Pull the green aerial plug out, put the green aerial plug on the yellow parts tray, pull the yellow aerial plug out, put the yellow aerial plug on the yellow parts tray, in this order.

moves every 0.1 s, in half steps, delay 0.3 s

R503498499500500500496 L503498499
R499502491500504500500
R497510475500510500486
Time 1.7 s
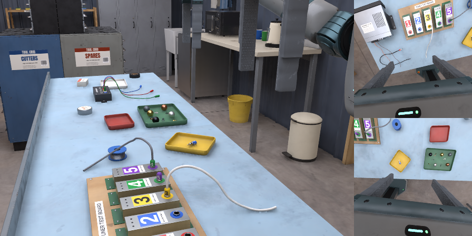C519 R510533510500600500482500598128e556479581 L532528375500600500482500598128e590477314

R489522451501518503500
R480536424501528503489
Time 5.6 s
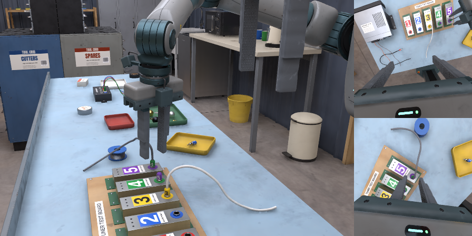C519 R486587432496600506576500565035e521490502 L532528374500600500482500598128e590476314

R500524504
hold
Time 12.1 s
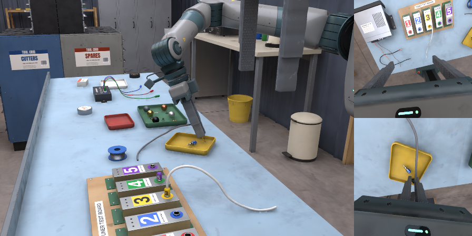C519 R518598490539592493517500599024e531509565 L532528375500600500482500598128e590477314

R502496501
R502484501
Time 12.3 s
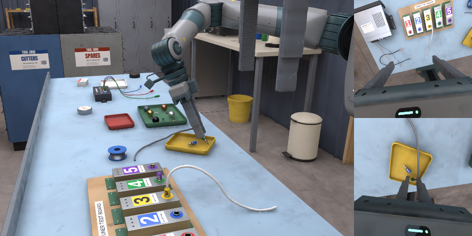C519 R518598489539592493517500599024e531509565 L532528375500600500482500598128e590477314

R500468500499500502504e501480496
R500448500500500504500
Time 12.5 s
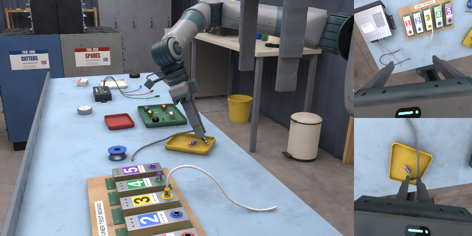C519 R519598489539592493517500599024e531509565 L532528375500600500482500598128e590477314

R500432500502500507509
R499420502503500514500
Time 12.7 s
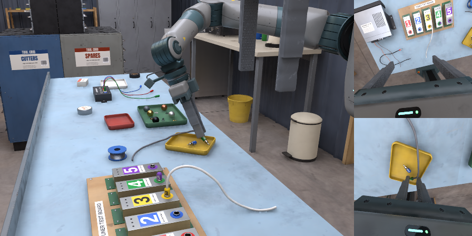C519 R518596490539592493517500599028e532508565 L532528375500600500482500598128e590476314

R497418501505500521504
R497430501504500523500
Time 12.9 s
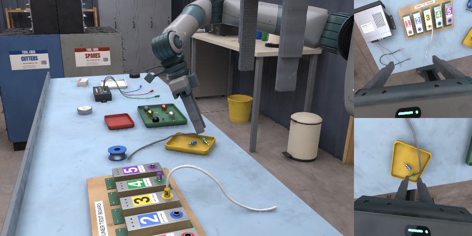C519 R518591489537593493517500599037e533504566 L532528375500600500482500598128e590476314

R497448501504500519500e516460504
R499470502
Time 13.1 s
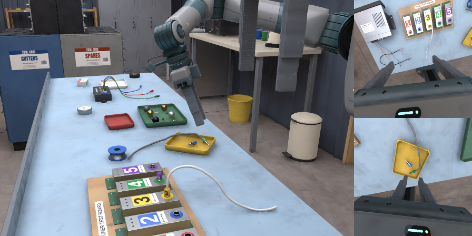C519 R518584490532595495517500599041e534500567 L532528375500600500482500598128e590476314

hold
hold
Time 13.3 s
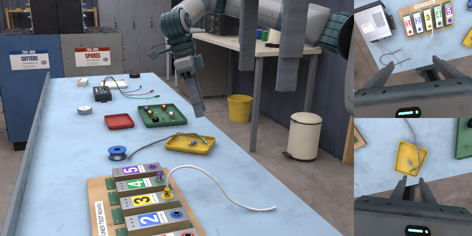C519 R517579490526597496517500599041e536496568 L532528375500600500482500598128e590476314

R502498501
hold
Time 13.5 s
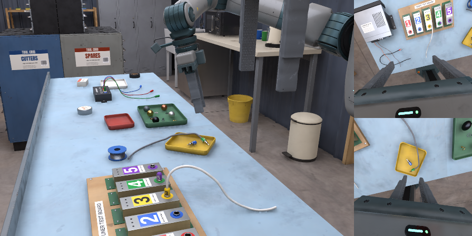C519 R517577490524597496517500599041e537495568 L532528375500600500482500598128e590477314

hold
R497496484
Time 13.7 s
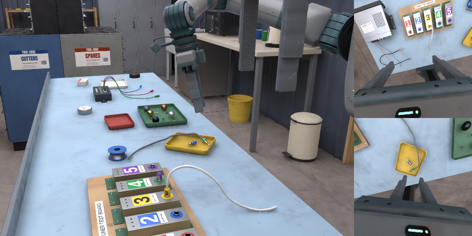C519 R517577490524597496517500599041e537495568 L532528375500600500482500598128e590477314

R491496462499498502500
R483494432499494502500
R475492407499492502500e455488410
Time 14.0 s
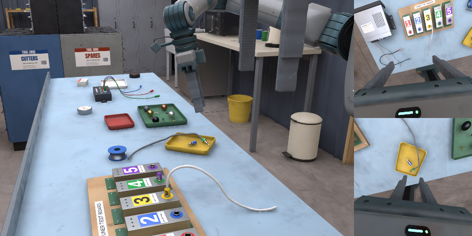C519 R517577489524597496517500599041e537495567 L532528375500600500482500598128e590477314

R471490389499492502500
R469492379499492502500
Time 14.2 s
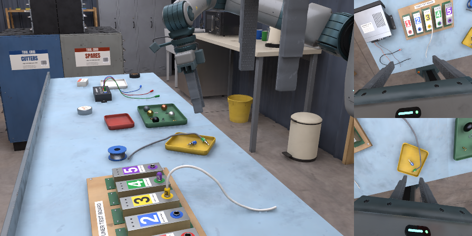C519 R516577485524597496516500599041e534494563 L532528375500600500482500598128e590477314

R468492375499492502500
R468490375499492502500e460500369
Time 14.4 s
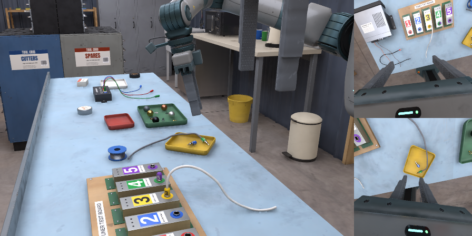C519 R513576476524597497513500599041e530493554 L532528375500600500482500598128e590476314

R468490375499492502500e467502368
R468488375499492504500e474504366
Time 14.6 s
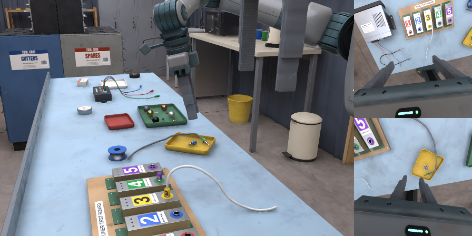C519 R510575465524597498510500599041e526493544 L532528374500600500482500598128e590477314

R468490375499492504500e480510366
R468490375499492504500e486514367
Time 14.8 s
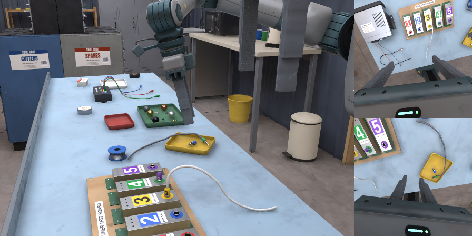C519 R507575454524597499508500600041e522492533 L532528374500600500482500598128e590476314

R467492377499492502500e492518362
R467490377499492502500
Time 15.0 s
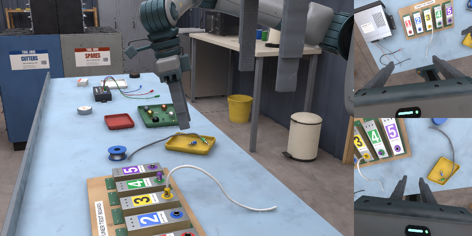C519 R504574443523597499506500600041e521493522 L532529374500600500482500598128e590477314

R466490376499492504500
R467492377499492504500
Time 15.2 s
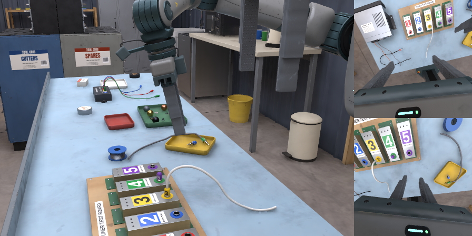C519 R501573433523597500503500600041e520494510 L532528374500600500482500598128e590476314

R470504382499492504500
R478520393499492504500
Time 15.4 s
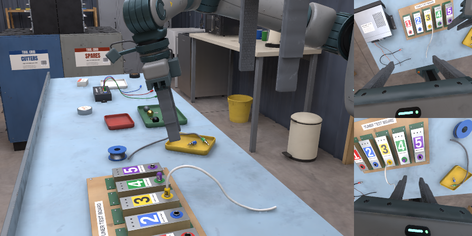C519 R497572422523597500501500600041e520496498 L532528374500600500482500598128e590476314

R490544424
R502564456
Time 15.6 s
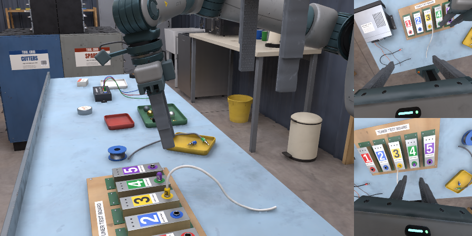C519 R495572411522597501498500600041e521499485 L532528374500600500482500598128e590476314

R508566484
R510556497
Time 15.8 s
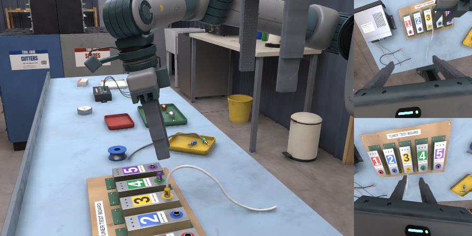C519 R493575403522598501496500600041e523503475 L532529374500600500482500598128e590476314

R507532503
R506514502
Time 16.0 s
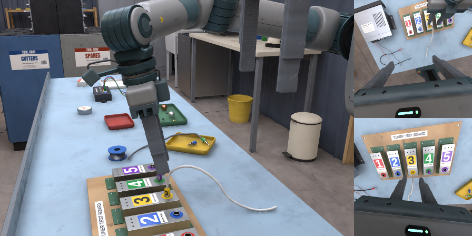C519 R494581400521598501496500600041e524507473 L532529374500600500482500598128e590476314

hold
hold
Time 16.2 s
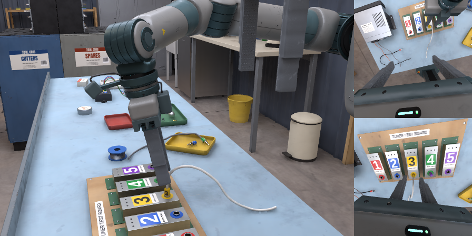C519 R494585400521598501496500600041e523509473 L532528374500600500482500598128e590476314

hold
hold
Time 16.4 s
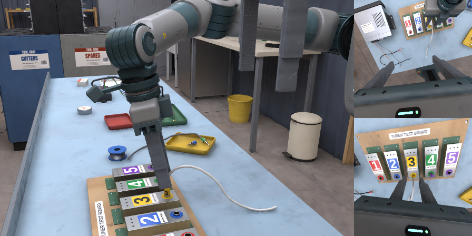C519 R494586400521598501496500600041e523509473 L532528374500600500482500598128e590476314

hold
hold
R502498507
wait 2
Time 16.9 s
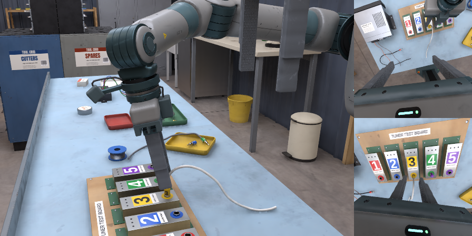C519 R494586400521598501496500600041e523509473 L532528374500600500482500598128e590476314

hold
hold
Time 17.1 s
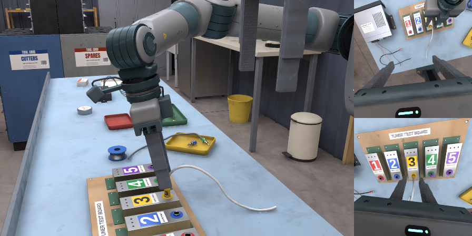C519 R494586401521598501496500600041e523509474 L532528374500600500482500598128e590476314

R506510502500500500494
R507524503500500500490e501514492
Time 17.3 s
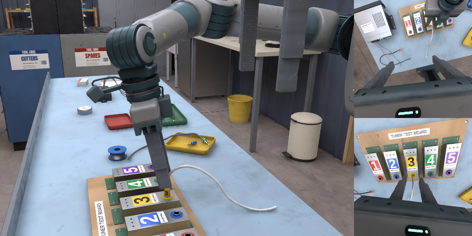C519 R494586401521598501496500600041e523509474 L532528374500600500482500598128e590476314

R509534504e500518494
R509534504
R507522503
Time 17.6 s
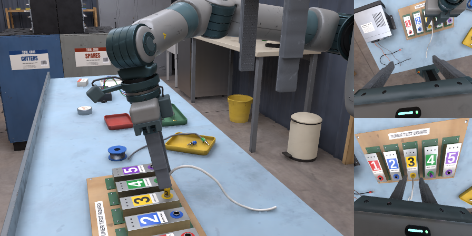C519 R494587401521598501496500600030e523510474 L532528374500600500482500598128e590476314

hold
R503502503
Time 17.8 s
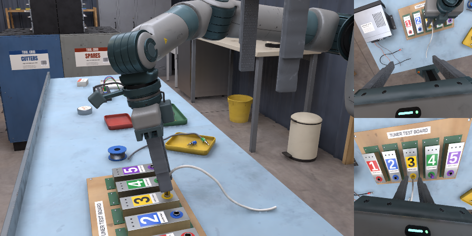C519 R495590401521598501496500600031e523511474 L532529374500600500482500598128e590476314

R501500503500500500470
R501498503
